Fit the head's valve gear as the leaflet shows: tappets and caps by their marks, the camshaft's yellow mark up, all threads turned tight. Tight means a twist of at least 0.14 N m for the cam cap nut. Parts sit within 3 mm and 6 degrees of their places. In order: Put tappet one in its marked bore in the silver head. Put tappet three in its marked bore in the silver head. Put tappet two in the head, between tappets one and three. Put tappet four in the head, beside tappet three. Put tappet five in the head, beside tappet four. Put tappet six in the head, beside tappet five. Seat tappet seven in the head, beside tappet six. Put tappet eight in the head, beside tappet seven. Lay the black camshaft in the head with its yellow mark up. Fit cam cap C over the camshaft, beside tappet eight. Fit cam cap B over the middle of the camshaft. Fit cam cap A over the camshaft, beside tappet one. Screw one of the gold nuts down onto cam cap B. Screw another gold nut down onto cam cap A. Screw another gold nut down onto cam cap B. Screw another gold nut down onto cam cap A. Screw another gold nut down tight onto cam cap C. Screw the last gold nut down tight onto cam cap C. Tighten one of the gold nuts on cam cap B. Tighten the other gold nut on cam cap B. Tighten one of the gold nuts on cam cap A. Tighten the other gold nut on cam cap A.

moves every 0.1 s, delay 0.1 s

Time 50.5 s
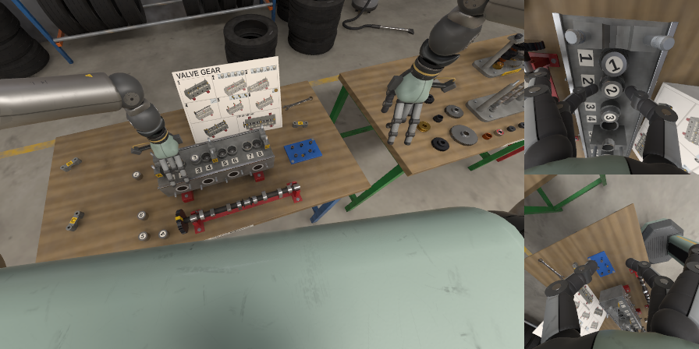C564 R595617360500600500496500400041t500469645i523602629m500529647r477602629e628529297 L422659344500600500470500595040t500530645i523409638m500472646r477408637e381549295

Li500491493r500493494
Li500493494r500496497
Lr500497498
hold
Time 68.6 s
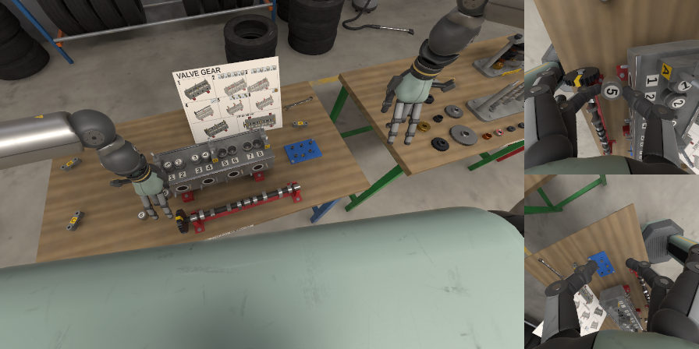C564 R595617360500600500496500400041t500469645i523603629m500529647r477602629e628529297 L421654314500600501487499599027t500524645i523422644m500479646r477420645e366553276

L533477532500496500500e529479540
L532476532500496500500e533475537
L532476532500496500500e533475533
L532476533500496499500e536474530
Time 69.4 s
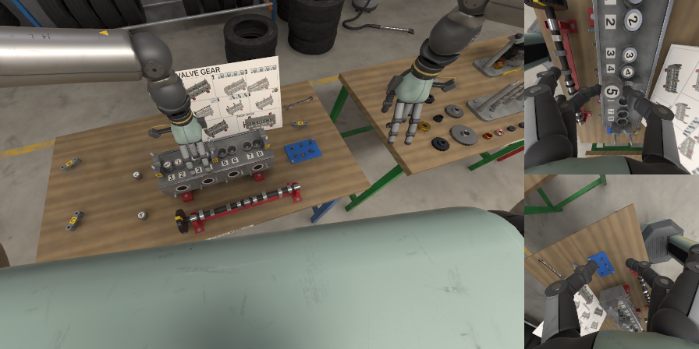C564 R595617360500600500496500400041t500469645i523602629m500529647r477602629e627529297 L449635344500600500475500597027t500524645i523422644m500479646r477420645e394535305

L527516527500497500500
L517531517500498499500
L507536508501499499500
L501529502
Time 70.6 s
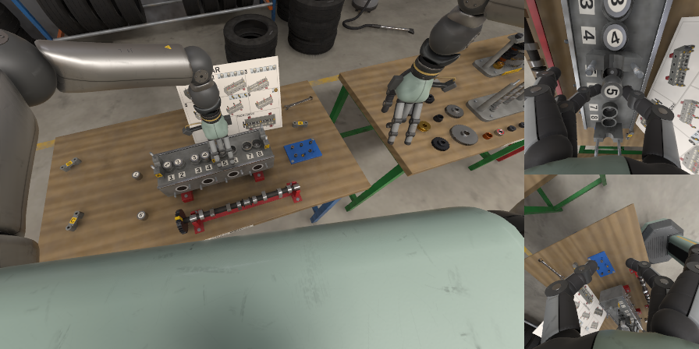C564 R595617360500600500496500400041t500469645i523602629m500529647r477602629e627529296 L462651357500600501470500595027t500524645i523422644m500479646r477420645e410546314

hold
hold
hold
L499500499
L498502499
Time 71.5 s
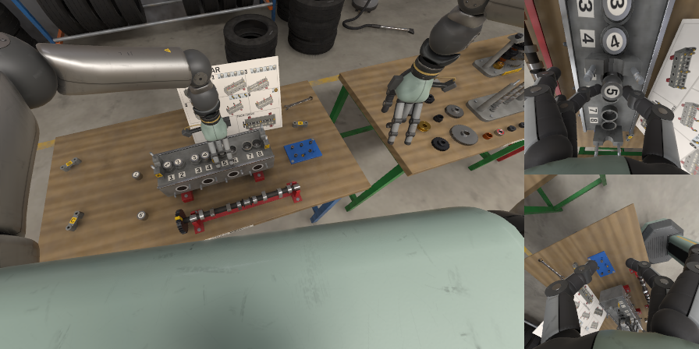C564 R595617360500600500496500400041t500469645i523602629m500529647r477602629e627529296 L461653356500600501470500595027t500524645i523422644m500479646r477420645e410547314

L499504499e504501502
L499504499e505499502
L499503499e504502503
L499504498
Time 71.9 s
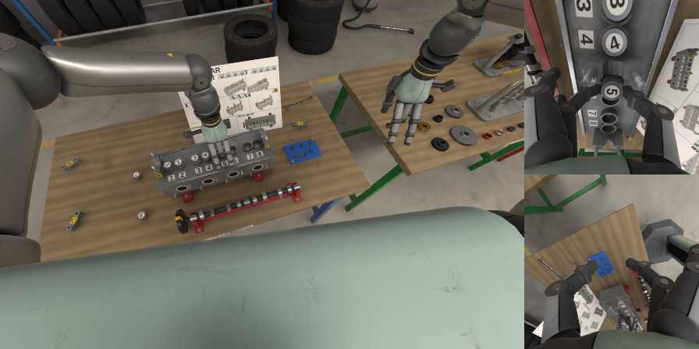C564 R595618360500600500496500400041t500469645i523603629m500529647r477602629e627529296 L460655356500600501470500595027t500524645i523422644m500479646r477420645e410548314

L499504498
L499504499
L500505499
L500504499
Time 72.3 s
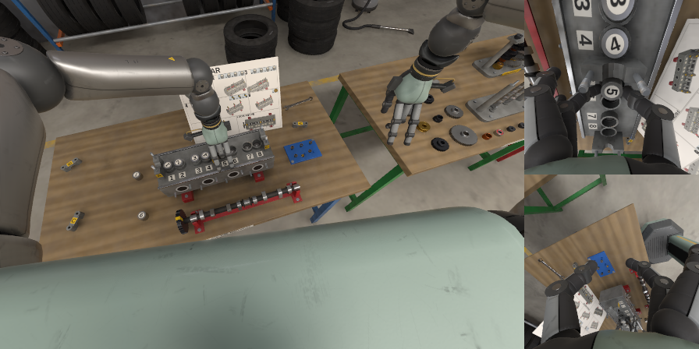C564 R595617360500600500496500400041t500469645i523603629m500529647r477602629e627529296 L460658356500600501470500595027t500524645i523422644m500479646r477420645e411549314

L499503499t500495499m500508498
Lt500501500m500501500
Lm500499500
hold
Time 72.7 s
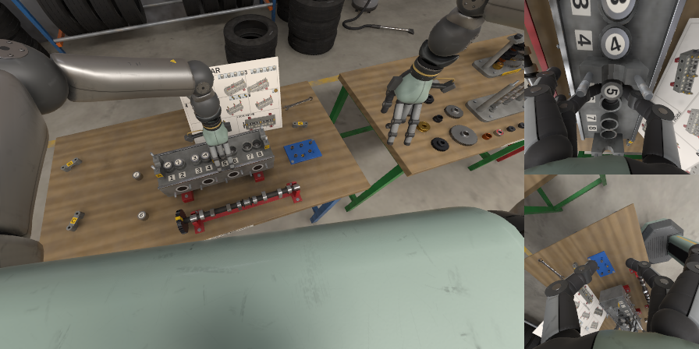C564 R595617360500600500496500400041t500469645i523602629m500529647r477602629e627529297 L460659356500600501470500595029t500525645i523422644m500478647r477420645e411550314

Lt500501500m500499500
Li500498499m500499500r500499499
Lt500505500i500497499m500494500r500497499
Lt500505500i500489494r500487493
Li500486492r500486492
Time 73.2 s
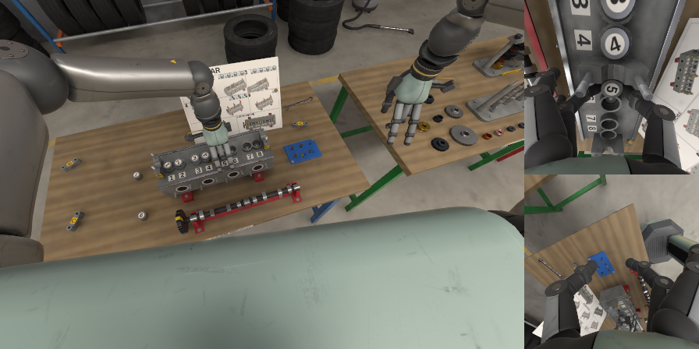C564 R595617360500600500496500400041t500469645i523603629m500529647r477602629e627529296 L460659356500600501470500595033t500527645i523421644m500476647r477420644e411551314

Lt500502500i500483490r500489492
Li500487491r500494495
Li500491493r500496497
Li500496496r500494495
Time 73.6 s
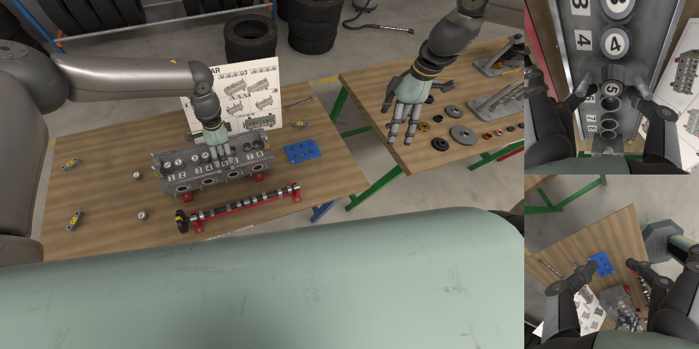C564 R595617360500600500496500400041t500469645i523602629m500529647r477602629e627529296 L460659356500600501470500595041t500530645i523402633m500471647r477408638e411550314

Li500498498
Li500498498
Lr500496496
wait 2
Li500495496r500495496
L500499498
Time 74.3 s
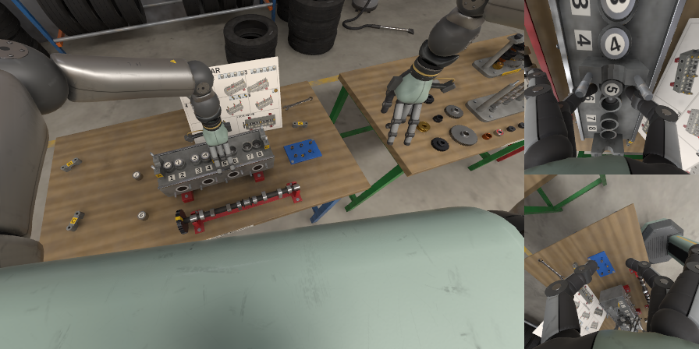C564 R595617360500600500496500400041t500469645i523603629m500529647r477602629e627529296 L460659356500600501470500595041t500530645i523405636m500471647r477405636e411550314

Li500496497
Li500496496r500496497
Li500496497r500496496
Lr500496496
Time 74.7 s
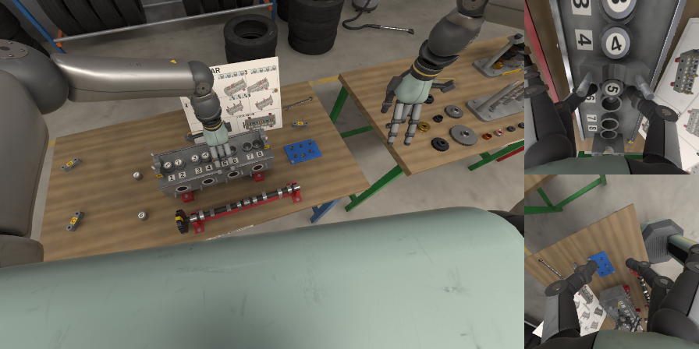C564 R595617360500600500496500400041t500469645i523603629m500529647r477602629e627529296 L461659356500600501470500595041t500530645i523401632m500471647r477402633e411550314

L500497499
L500489499
L499478499t500502500m500498500
L498466498499499501500t500504500m500496500
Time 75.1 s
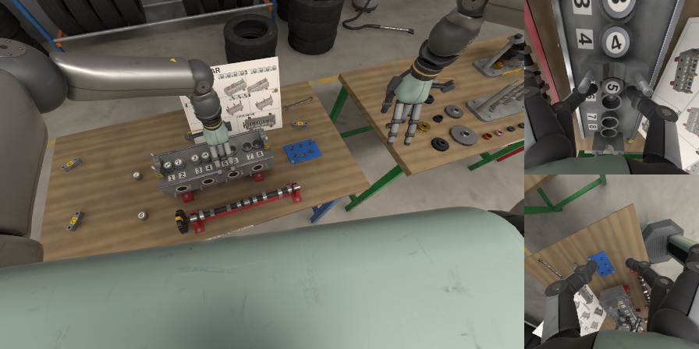C564 R595618360500600500496500400041t500469645i523603629m500529647r477602629e627529296 L461656356500600501470499595042t500530645i523398629m500471647r477398629e410548314

L496458496m500497500
L485460489
L472470480
L463484474e463488480
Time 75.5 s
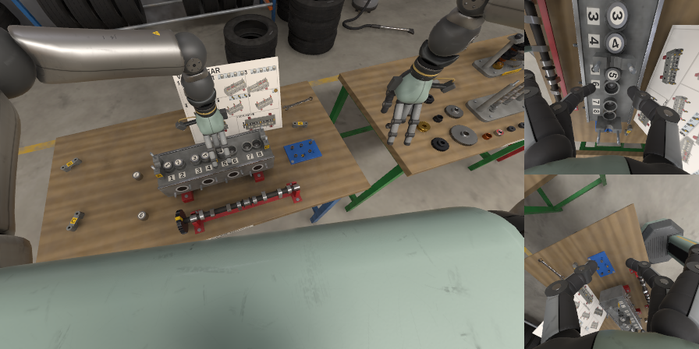C564 R595618360500600500496500400041t500469645i523602629m500529647r477602629e627529296 L458641354499600500469500595047t500533645i523398629m500468647r477398629e405540312

L458496470e462493477
L457500469
L458500470
L458501470
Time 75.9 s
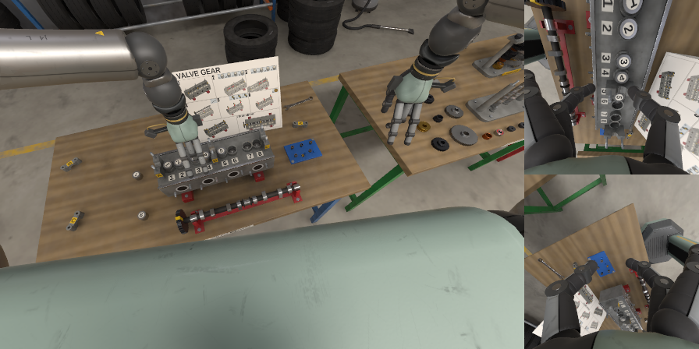C564 R595617360500600500496500400041t500469645i523602629m500529647r477602629e628529297 L442637342500600500469500595048t500534645i523398629m500468647r477398629e389536301

L457501469
L458502469
L458504470
L459509471e475504464
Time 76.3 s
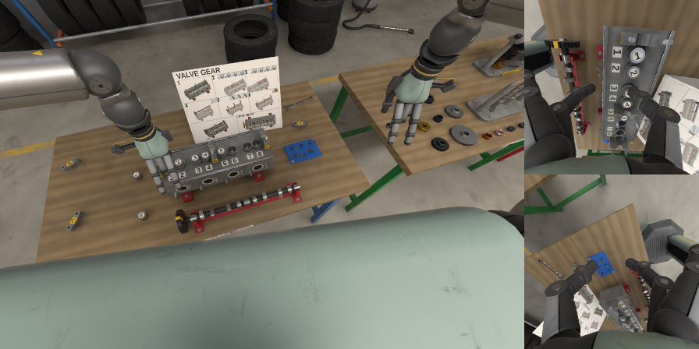C564 R595617360500600500496500400041t500469645i523602629m500529647r477602629e627529297 L423638329500600500469500595048t500534645i523398629m500468647r477398629e372537286

L460515472
L464522473
L467529476
L470535478
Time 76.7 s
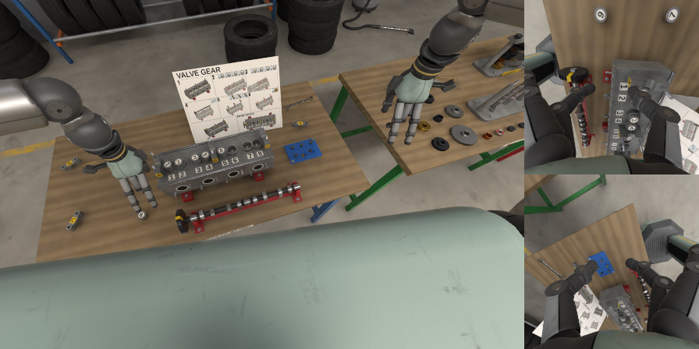C564 R595617360500600500496500400041t500469645i523603629m500529647r477602629e628529297 L407644318500600500469500595048t500534645i523398629m500468647r477398629e362541269

Re498500503 L473538480e491521478
L474538481
L475538481
L476537482
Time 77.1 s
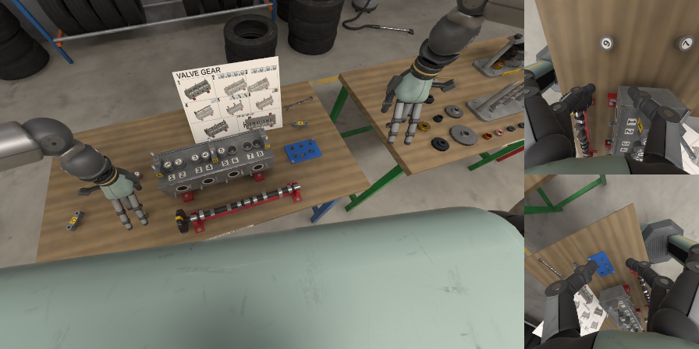C564 R595617360500600500496500400041t500469645i523603629m500529647r477602629e628529297 L394661309500600499469500595048t500534645i523398629m500468647r477398629e358549259

L479533484e497515487
L484526487
L490518492
L496509496
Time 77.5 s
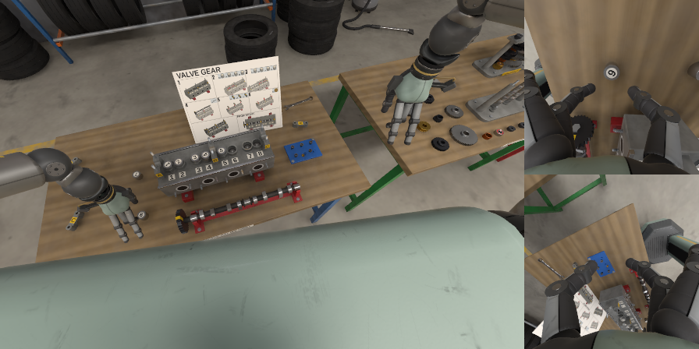C564 R595617360500600500496500400041t500469645i523603629m500529647r477602629e628529297 L385676302499600499469500595048t500534645i523398629m500468647r477398629e357556254

L499503498
hold
hold
L501499499
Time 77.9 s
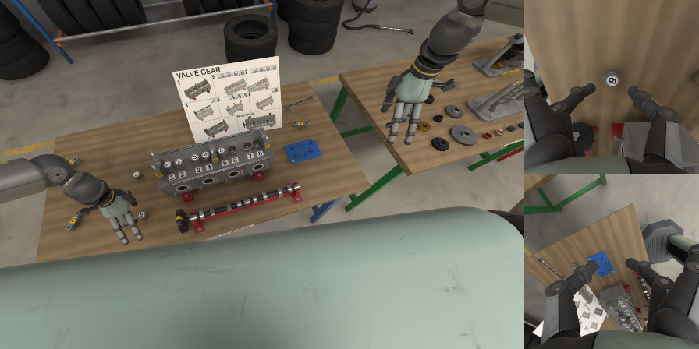C564 R595617360500600500496500400041t500469645i523603629m500529647r477602629e628529297 L384678301499600500469500595048t500534645i523398629m500468647r477398629e357556253

hold
L501499500
L502499500
hold
hold
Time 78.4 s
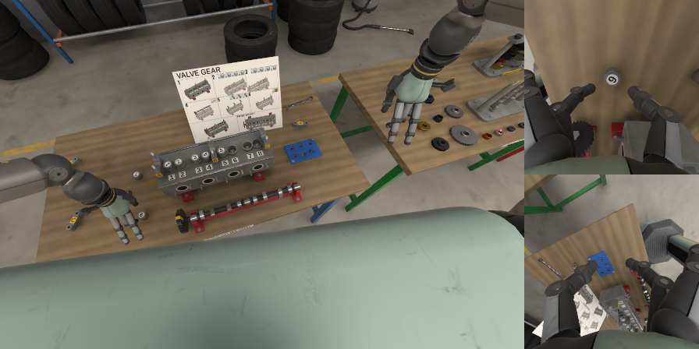C564 R595617360500600500496500400041t500469645i523602629m500529647r477602629e628529297 L384678302499600500469500595048t500534645i523398629m500468647r477398629e357556254

hold
L500507499500500499500
L499515499
L499518499
L499516500
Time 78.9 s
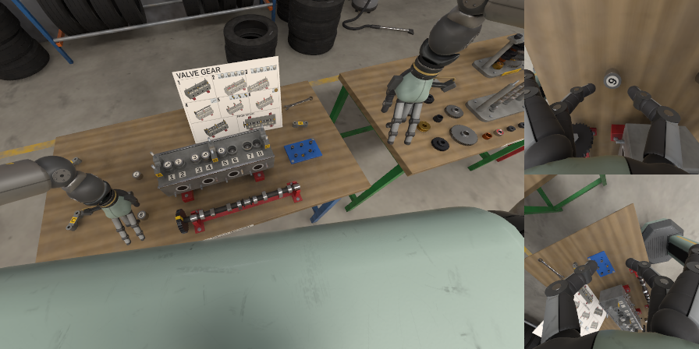C564 R595617360500600500496500400041t500469645i523603629m500529647r477602629e628529297 L384681302500600499469501595048t500534645i523398629m500468647r477398629e357557255

L500514499
L500512499
L501507499
hold
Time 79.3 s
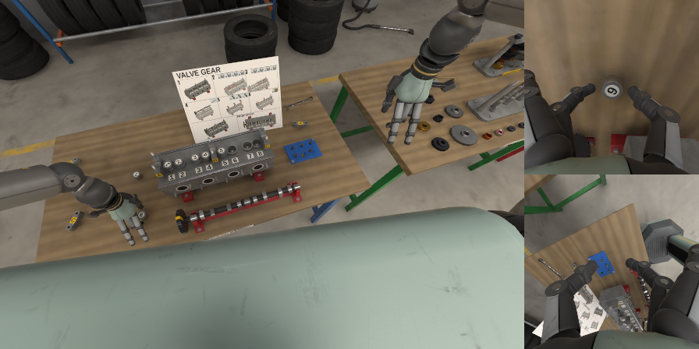C564 R595617360500600500496500400041t500469645i523603629m500529647r477602629e628529297 L384688302500600499469501595048t500534645i523398629m500468647r477398629e359560258

hold
Lt500498500m500502500
L500500499t500495500m500505500
Lt500491500m500509500
Lt500489500m500511500
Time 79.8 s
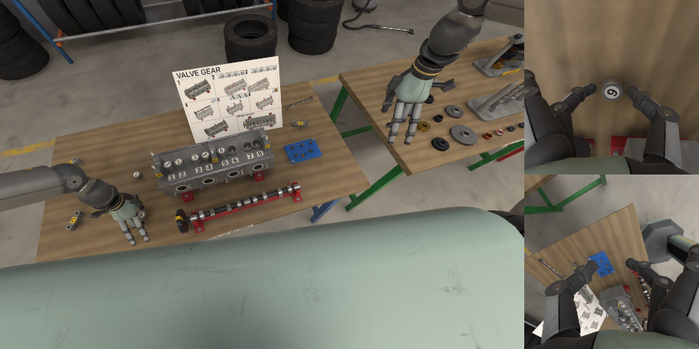C564 R595617360500600500496500400041t500469645i523602629m500529647r477602629e628529297 L384688302500600500469500595043t500532645i523398629m500471647r477398629e359561258

L500499499t500497499m500504499
Lt500494499i500503503m500509498r500503503
Lt500491497i500506505m500514495r500505504
Lt500489497m500516495r500506505
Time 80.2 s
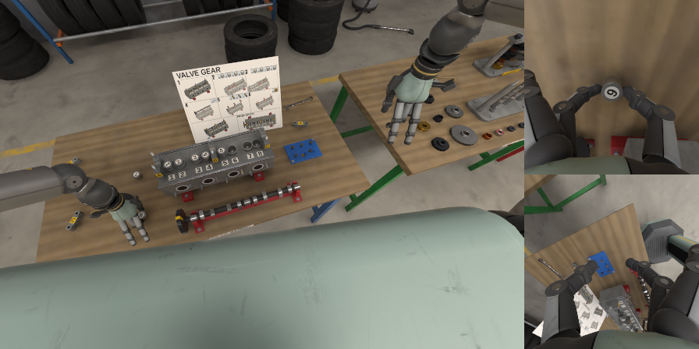C564 R595617360500600500496500400041t500469645i523603629m500529647r477602629e628529297 L384688302500600499469501595029t500525645i523398630m500478646r477399630e359561258

Lt500489497i500506505r500506505
Li500506505r500506505
Li500507505r500507505
Li500507505r500507504
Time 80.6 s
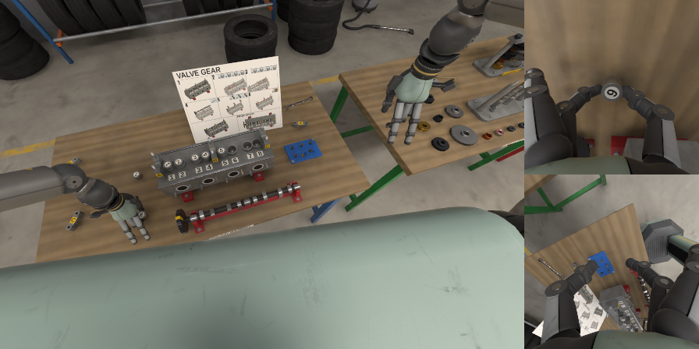C564 R595617360500600500496500400041t500469645i523602629m500529647r477602629e628529297 L384688302500600500469501595027t500524644i523406636m500479646r477406636e359561258

Lm500515495r500507504
L500497499i500505503r500507504
L502488500501500500500i500503502r500507504
L504476502r500507504
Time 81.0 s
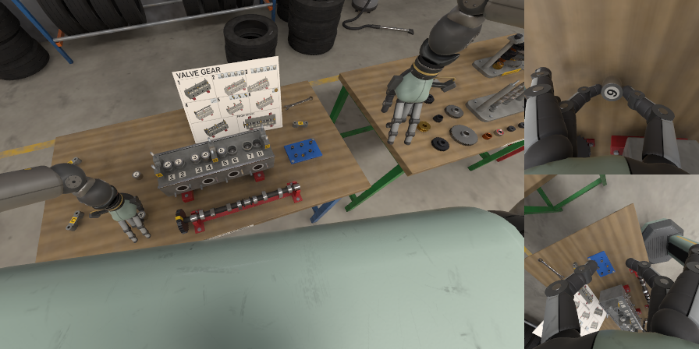C564 R595617360500600500496500400041t500469645i523602629m500529647r477602629e628529297 L384688302500600500469500595027t500524644i523412641m500479646r477414641e359561258

L511465507i500502501r500507503
L518459511
L524456516e502486511
L526456517i500502501e503485515
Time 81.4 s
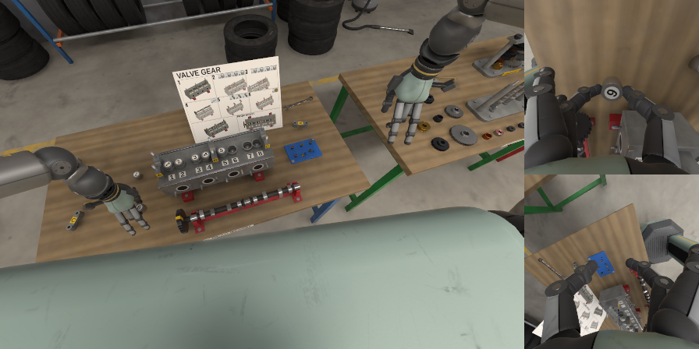C564 R595617360500600500496500400041t500469645i523603629m500529647r477602629e628529297 L391670307500600501469499595027t500524644i523415642m500479646r477422645e358554257

L527456517e505484519
L526457516e506487519
L526456517e507486522
L528457517i500502501e511484525
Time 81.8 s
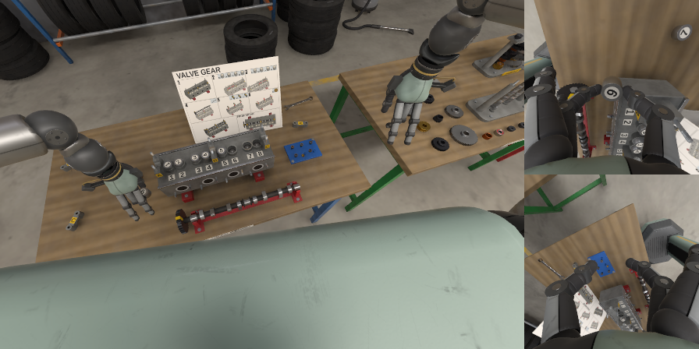C564 R595617360500600500496500400041t500469645i523603629m500529647r477602629e628529297 L401653313500600501469500595027t500524644i523416643m500479646r477422645e359550262

L532463520e514486531
L536471524e521483539
L541482526e526480544
L543490528e532486546
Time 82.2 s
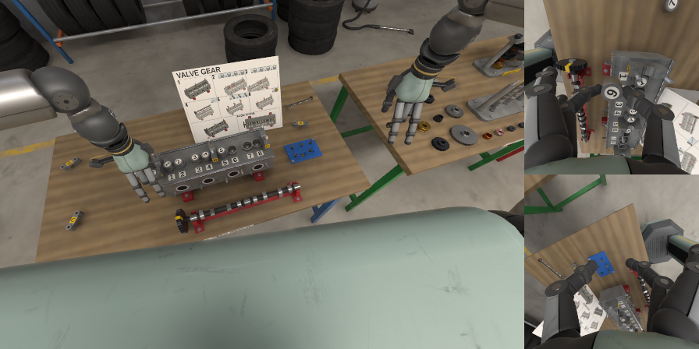C564 R595617360500600500496500400041t500469645i523602629m500529647r477602629e628529297 L416638324500600500469500595027t500524644i523418644m500479646r477422645e365542274

L545493529e536487545
L544494529e540485542
L544493528e541489538
L544493528
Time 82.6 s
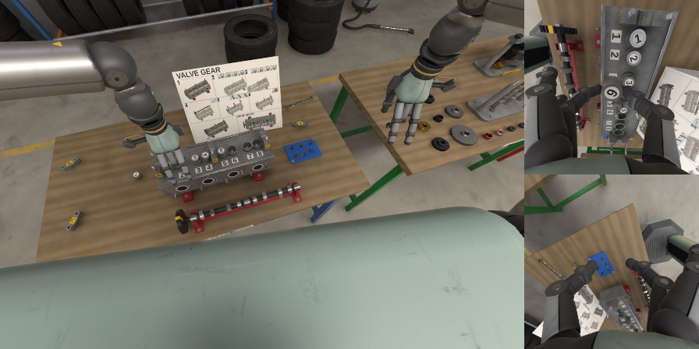C564 R595617360500600500496500400041t500469645i523602629m500529647r477602629e628529297 L435636337500600500469500595027t500524644i523418644m500479646r477422645e380536293

L544493528
L544495529
L541505527
L538516525
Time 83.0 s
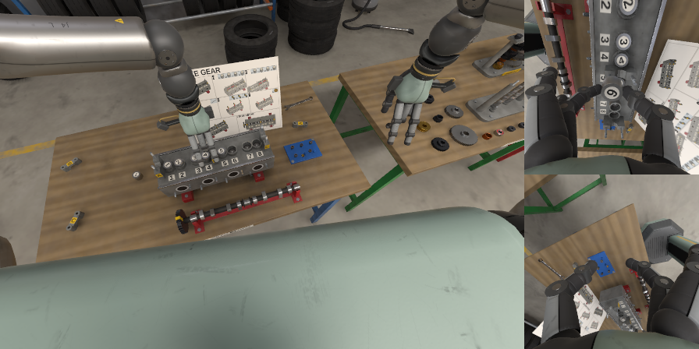C564 R595617360500600500496500400041t500469645i523602629m500529647r477602629e627529297 L455634350500600500469500595027t500524644i523418644m500479646r477422645e398535307

L533526522
L526531517
L516529510e526518509
L506522504e514512505
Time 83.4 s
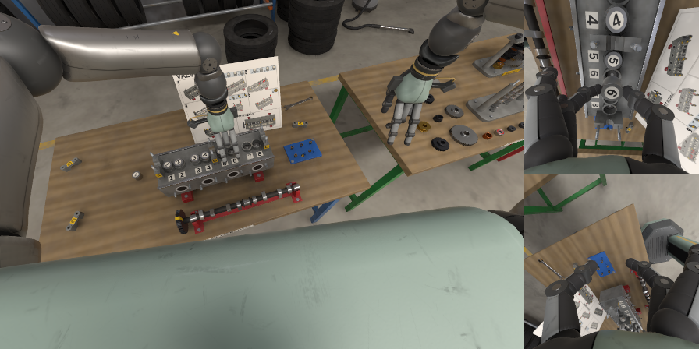C564 R595617360500600500496500400041t500469645i523603629m500529647r477602629e627529296 L468646359500600500469501595027t500524644i523418644m500479646r477422645e415543315

L501512500
hold
hold
hold
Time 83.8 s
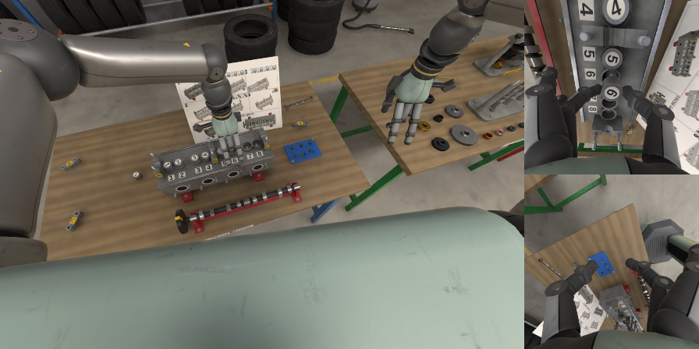C564 R595617360500600500496500400041t500469645i523603629m500529647r477602629e627529296 L469651360500600500469500595027t500524644i523418644m500479646r477422645e419546316

hold
hold
L498499499
L497499499
hold
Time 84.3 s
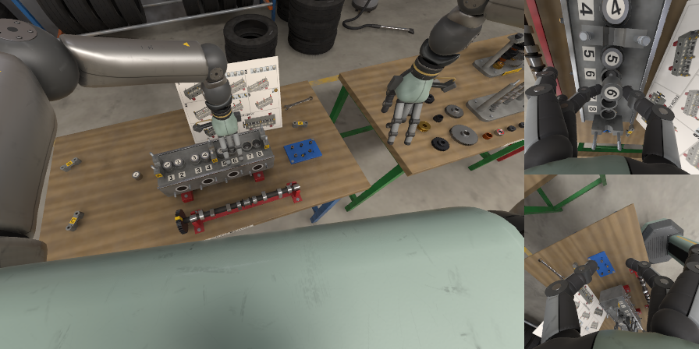C564 R595617360500600500496500400041t500469645i523602629m500529647r477602629e627529296 L469651360500600500469500595027t500524644i523418644m500479646r477422645e418546316

hold
hold
L500500498
L500501497
L500503497
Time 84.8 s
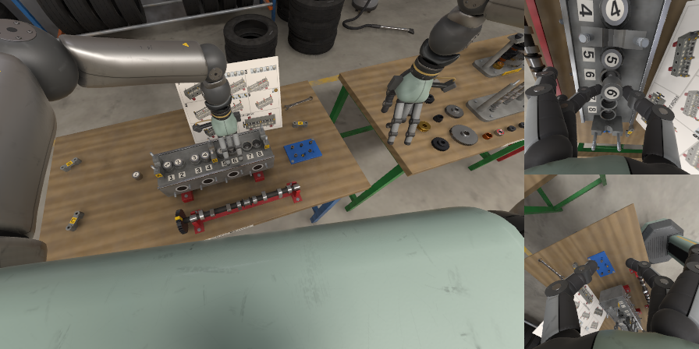C564 R595617360500600500496500400041t500469645i523603629m500529647r477602629e627529296 L469651360500600500469500595027t500524644i523418644m500479646r477422645e418546316

L500504497
L500504497
L500504498
L499504498
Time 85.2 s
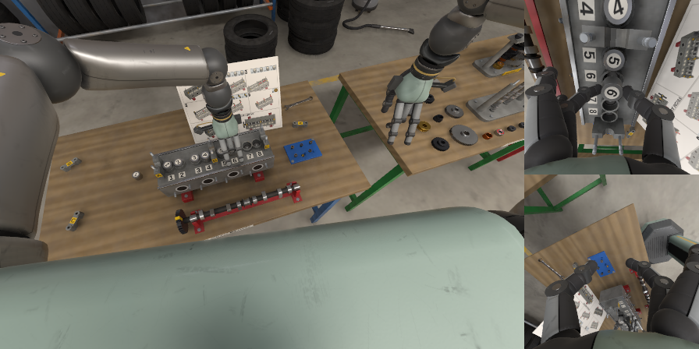C564 R595617360500600500496500400041t500469645i523603629m500529647r477602629e627529296 L469653359500600500469500595027t500524644i523418644m500479646r477422645e418547316

L499504498
L499505499
L499504499
L499504499
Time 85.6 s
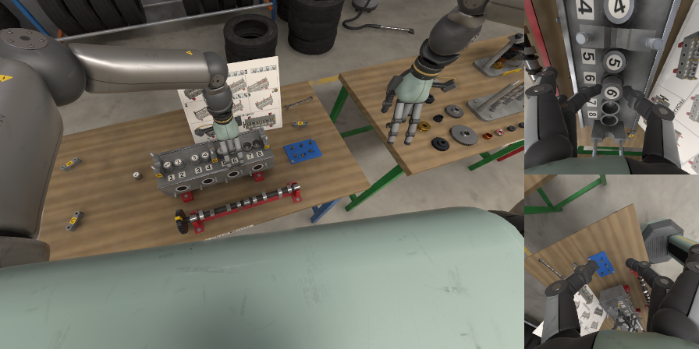C564 R595617360500600500496500400041t500469645i523603629m500529647r477602629e627529296 L469655359500600500469500595027t500524644i523418644m500479646r477422645e419548317

L500504499
L500504498
L500504498
L499503499t500495499m500507498
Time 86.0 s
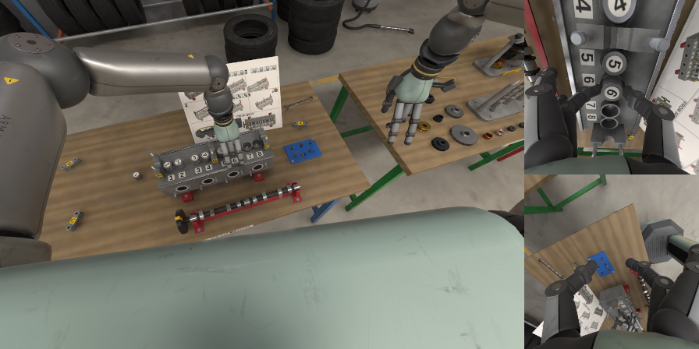C564 R595617360500600500496500400041t500469645i523603629m500529647r477602629e627529296 L469657359500600500469500595027t500524644i523418644m500479646r477422645e419550317

Lt500499500m500500501
Lt500501500m500499500
L499499498
Lt500501500m500500499
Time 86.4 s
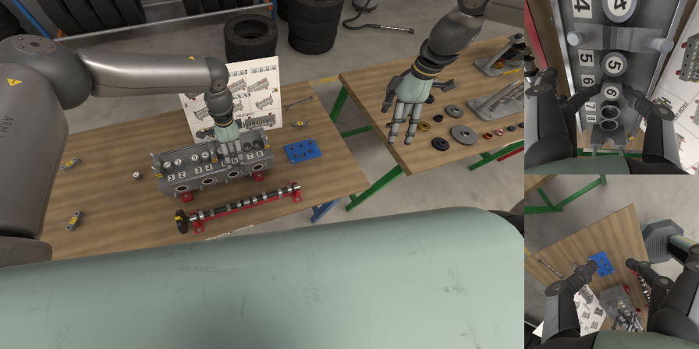C564 R595617360500600500496500400041t500469645i523602629m500529647r477602629e627529296 L469658359500600500469500595030t500525645i523418644m500477647r477422645e419550317

Lt500502500i500499499m500499500r500498499
Lt500505500i500497499m500494500r500497499
Lt500506500i500489493r500486493
Lt500504500i500488492r500483491
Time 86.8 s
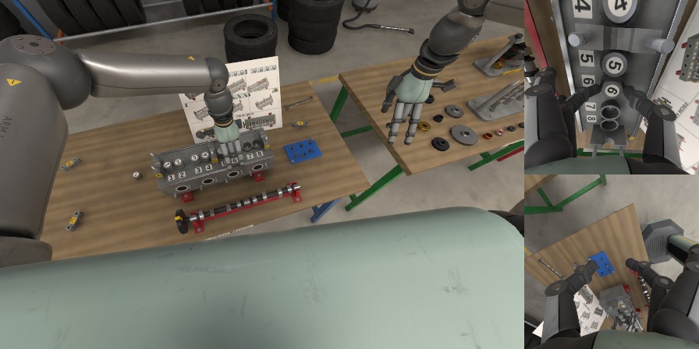C564 R595617360500600500496500400041t500469645i523603629m500529647r477602629e627529296 L469658359500600500469500595035t500528645i523415642m500475646r477420644e419550317

Lr500484490
Li500493495r500489492
Li500486489
Lr500493494
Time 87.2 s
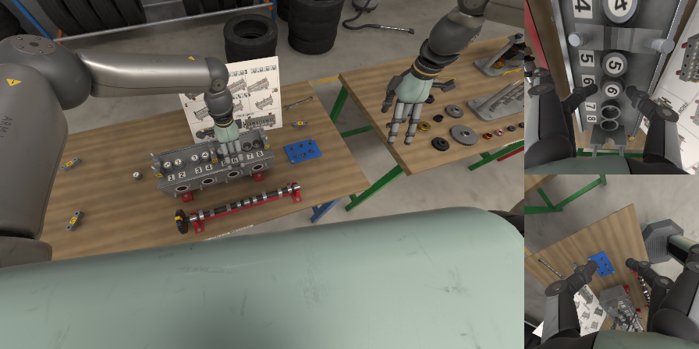C564 R595617360500600500496500400041t500469645i523602629m500529647r477602629e627529296 L469658359500600500469500595041t500531645i523408638m500472646r477403634e419550317

Li500492494r500496496
Li500497497r500497497
L499493499
L497483498
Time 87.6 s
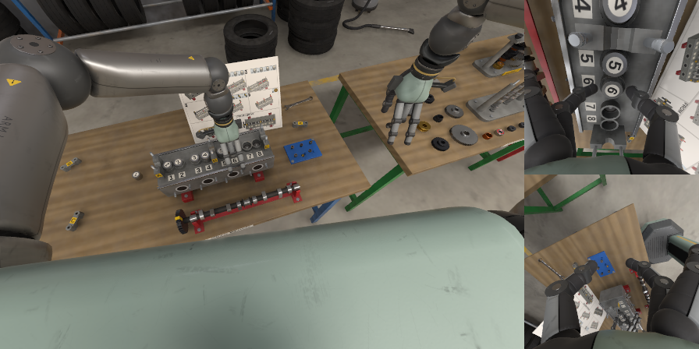C564 R595617360500600500496500400041t500469645i523603629m500529647r477602629e627529296 L469658359500600500469500595042t500531645i523398630m500472646r477399630e419550317

L489472497t500503500m500496500
L478465496
L467464495
L459468493
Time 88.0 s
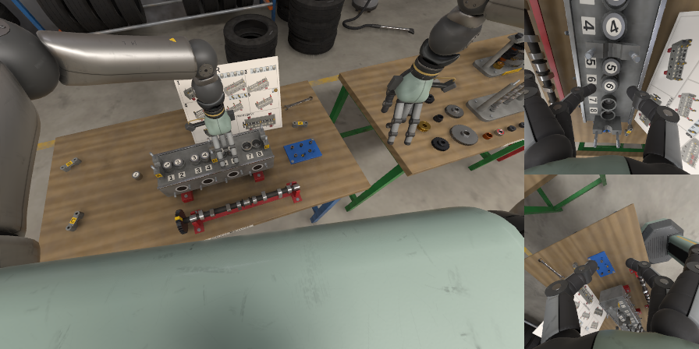C564 R595617360500600500496500400041t500469645i523602629m500529647r477602629e627529296 L463646358500600501469499595046t500533645i523398629m500469646r477398629e413544315

L453477492e468482484
L449487492
L446493492
L445497492500500501500
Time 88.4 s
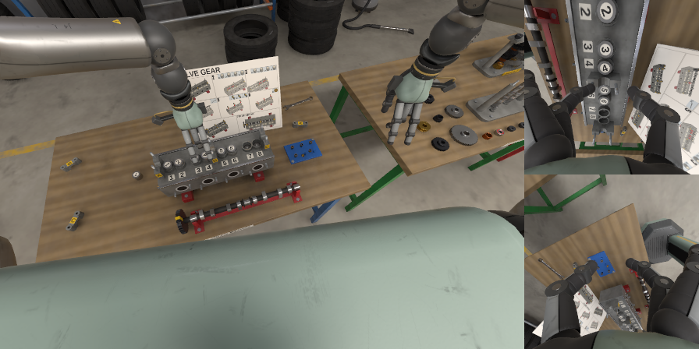C564 R595617360500600500496500400041t500469645i523603629m500529647r477602629e627529297 L443637355501600501469500595048t500533645i523398629m500468646r477398629e397536307

L446500492
L447500492
L446500492
L445500492e478497478
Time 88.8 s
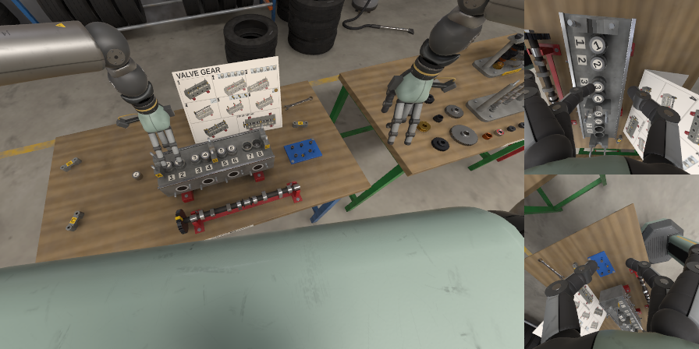C564 R595617360500600500496500400041t500469645i523602629m500529647r477602629e628529296 L420637352500600501469499595048t500533645i523398629m500468646r477398629e383535297

L445500491
L446499492
L451507492
L457522493
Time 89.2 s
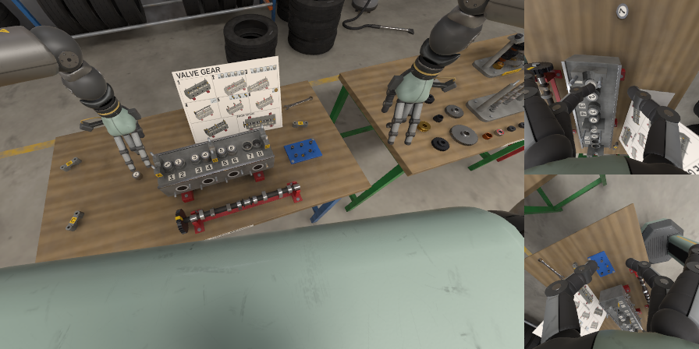C564 R595617360500600500496500400041t500469645i523602629m500529647r477602629e628529297 L396637349500600501469499595048t500534645i523398629m500468646r477398629e373535286

L464535494
L470541496
L473543496500500500500
L472545495e502528505
